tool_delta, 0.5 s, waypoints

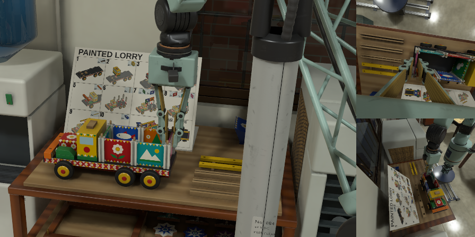R 5 614 1288, 0 100 0, -99 0 14, 16. Camera 756, 2 40 92, 100 -4 0

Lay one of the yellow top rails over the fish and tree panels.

R500499479500500501496
